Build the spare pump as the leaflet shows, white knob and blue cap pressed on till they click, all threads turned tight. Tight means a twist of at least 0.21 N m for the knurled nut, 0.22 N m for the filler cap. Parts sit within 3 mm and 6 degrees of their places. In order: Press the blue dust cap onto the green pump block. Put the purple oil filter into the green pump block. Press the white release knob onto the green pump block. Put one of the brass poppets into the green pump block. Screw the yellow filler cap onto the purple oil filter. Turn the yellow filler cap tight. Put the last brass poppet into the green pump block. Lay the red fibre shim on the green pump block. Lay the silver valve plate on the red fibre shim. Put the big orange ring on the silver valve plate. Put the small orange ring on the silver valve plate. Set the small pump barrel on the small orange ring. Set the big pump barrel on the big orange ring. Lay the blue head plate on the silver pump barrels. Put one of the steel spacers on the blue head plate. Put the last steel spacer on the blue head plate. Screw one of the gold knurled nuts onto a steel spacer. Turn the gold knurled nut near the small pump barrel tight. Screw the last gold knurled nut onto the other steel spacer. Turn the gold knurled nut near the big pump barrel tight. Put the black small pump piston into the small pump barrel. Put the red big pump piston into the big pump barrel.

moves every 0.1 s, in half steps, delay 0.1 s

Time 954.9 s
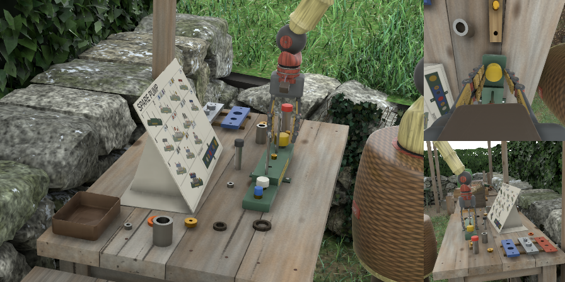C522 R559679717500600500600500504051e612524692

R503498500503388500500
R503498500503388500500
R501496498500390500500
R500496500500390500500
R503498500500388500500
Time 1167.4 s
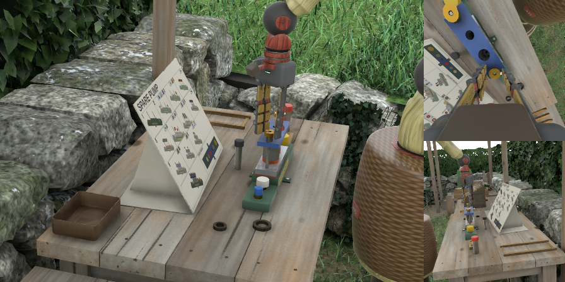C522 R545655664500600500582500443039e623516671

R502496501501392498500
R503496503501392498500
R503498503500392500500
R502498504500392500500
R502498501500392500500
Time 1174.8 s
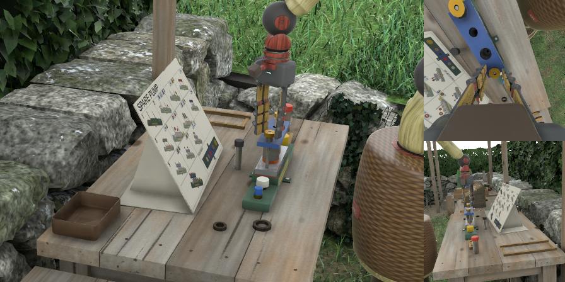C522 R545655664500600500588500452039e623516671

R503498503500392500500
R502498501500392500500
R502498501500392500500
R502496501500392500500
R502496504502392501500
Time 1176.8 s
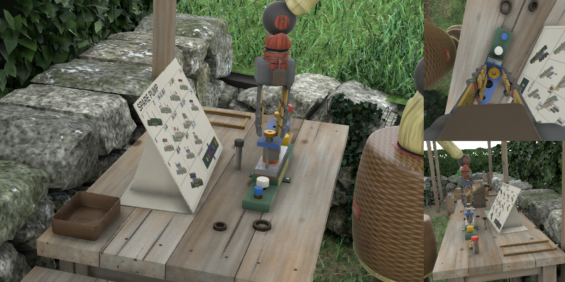C522 R545655664500600500402500481039e623516671

R503498503500500500481
hold
hold
hold
hold
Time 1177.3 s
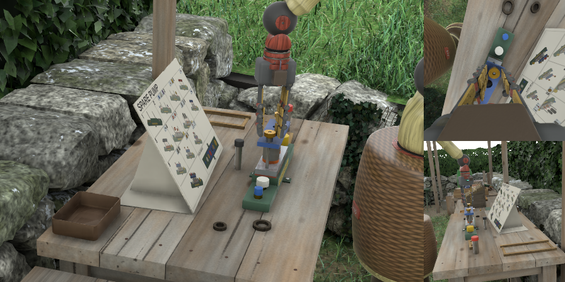C522 R545655664500600500402500481029e623516671

hold
hold
hold
R502496501500508500500
R502496501500546500490
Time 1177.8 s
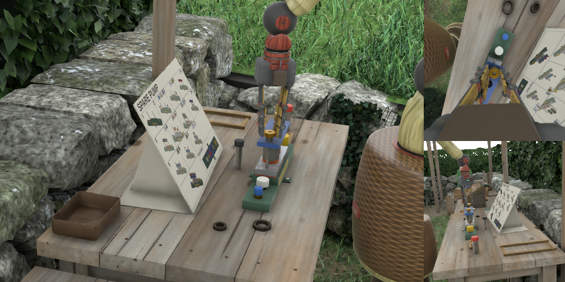C522 R545655664500600500401500483028e623516671

R502496501500586500500
R502496501499604502500
R502496501499608502500
R502496501499610502500
R502496501499610502500
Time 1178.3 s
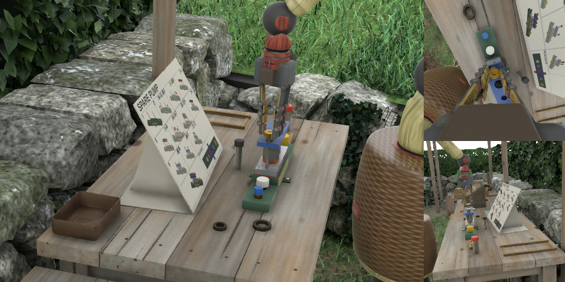C522 R545655664500600500426500568028e623516671

R502496501499608502500
R502496501499608502500
R502496501499610502500
R502496501499610502500
R500496500499610502500
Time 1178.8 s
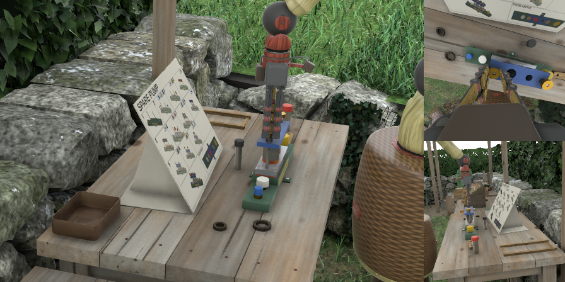C522 R545655664500600500518500598028e623516671

R500496500499610502500
R502496501499610502500
R500496503499610502500
R500496503499610502500
R500496500500610500500
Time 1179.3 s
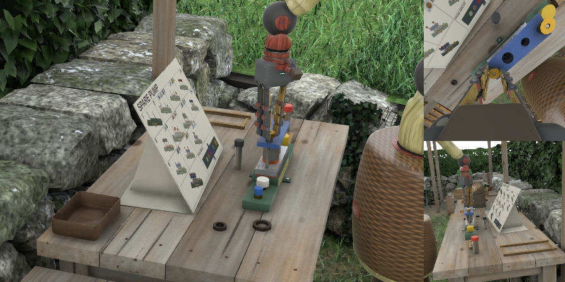C522 R545655664500600500593500537029e623516671

R500496500500612500500
R500496503499612502500
R500496503500610503500
R500496503500610503500
R500498503499612502500
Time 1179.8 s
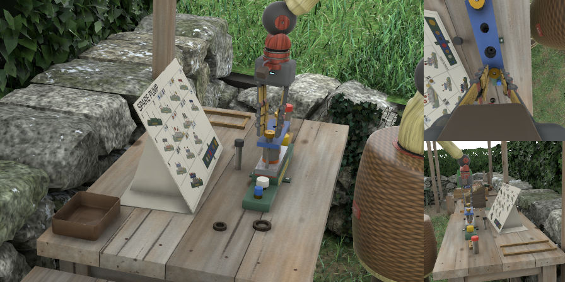C522 R545655664500600500581500441029e623516671

R500498503499604502500
R500498503500566500500
hold
hold
Re493492499
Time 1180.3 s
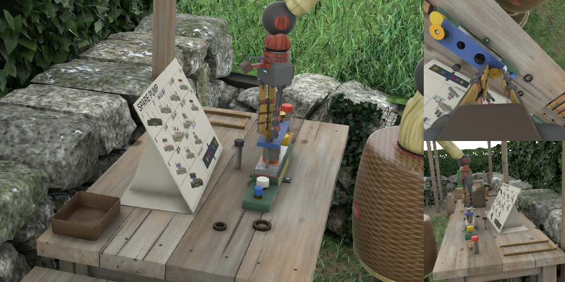C522 R545655664501600500543499410028e623516671

hold
hold
R500496503502502501511
hold
hold
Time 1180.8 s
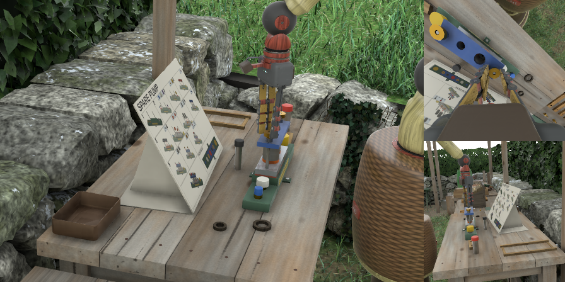C522 R545655664500600500543500410028e622516671

hold
hold
hold
R503498503
hold
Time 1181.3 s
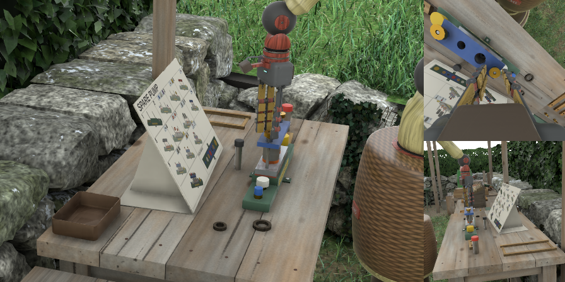C522 R544655664500600500542500409039e622516671

hold
hold
R503470503
R503442505500496500505
R506430515500478500500
R512436527498460499500
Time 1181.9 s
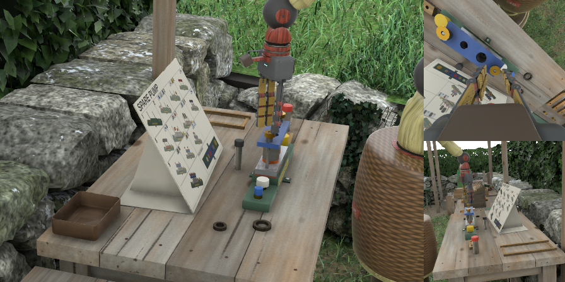C522 R545647665500600500545500411039e629513672

R513458538498442499500
R514482547501430498500
R513498551501422498500
R514500552501416498500
R517500555500414500500
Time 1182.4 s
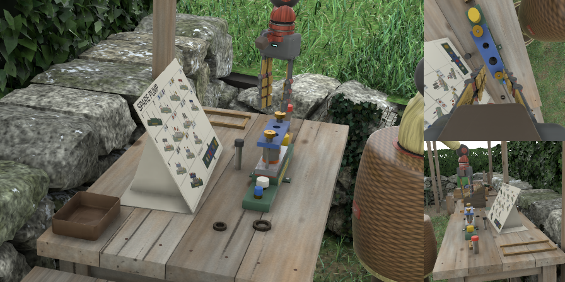C522 R548640676500600500588500453044e634512674

R519498553500416500500
R517498555503416500500
R516500554503414500500
R516502554501414498500
R516502551501418498500
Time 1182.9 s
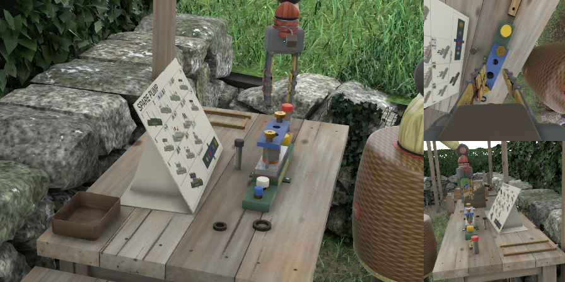C522 R552641690500600499595500531044e636512676

R515506545503428500500
R514512537502440501500
R510524523500460500500
R506532512501478498500
R502522507503490500500
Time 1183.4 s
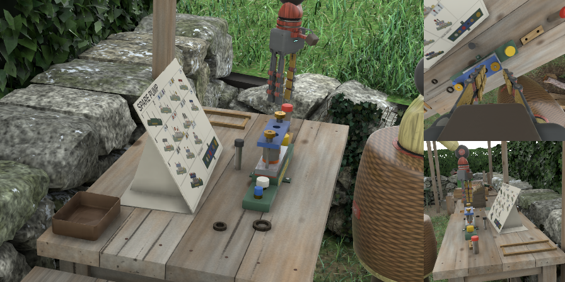C522 R554645700500600499566501575044e633513678

hold
hold
hold
hold
hold
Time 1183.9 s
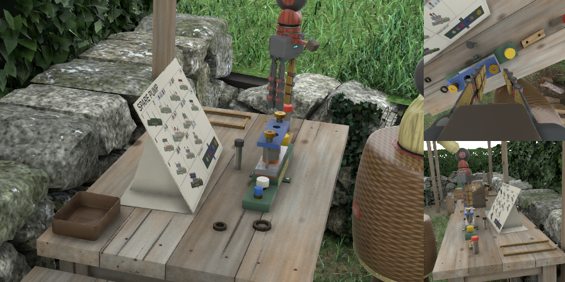C522 R555647700500600500564500577044e633513678

R500498500
R500498500
R501498498
hold
hold
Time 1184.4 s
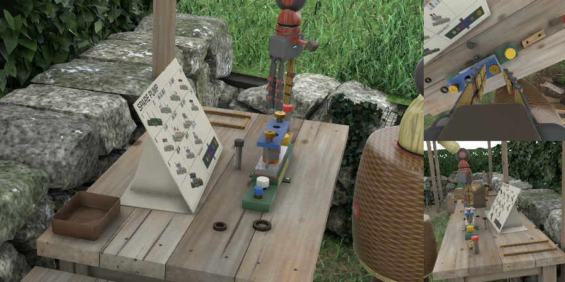C522 R554648700500600500564500577044e633513678

R502498501
R502506501
R502520501
R503530500
R503532500
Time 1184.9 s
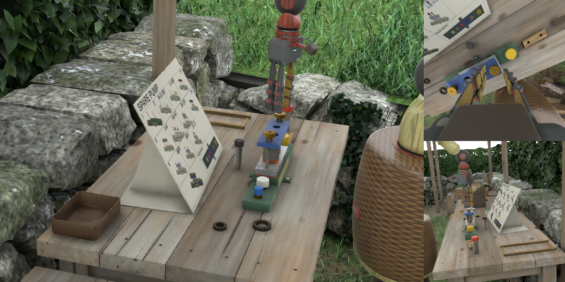C522 R554652700500600500564500577044e630514679

R503524500
hold
hold
R504496501500500500476
hold
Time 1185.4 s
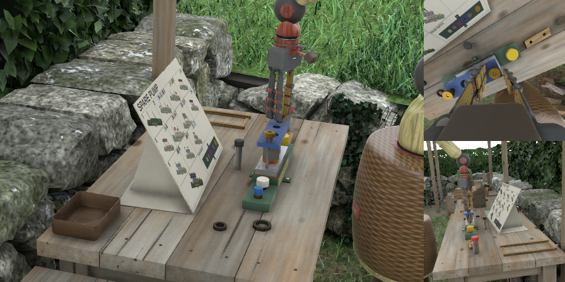C522 R554655700500600500564500577044e628515679

hold
hold
hold
hold
hold
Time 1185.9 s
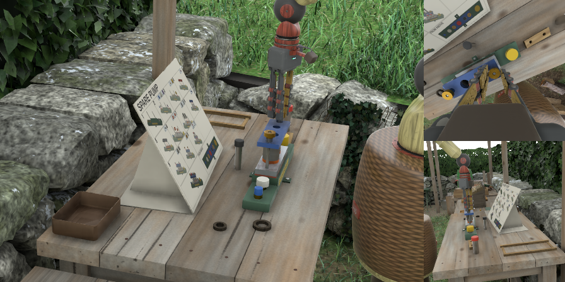C522 R554655700500600500564500577029e628515679

hold
hold
hold
hold
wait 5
R503496500499542502500
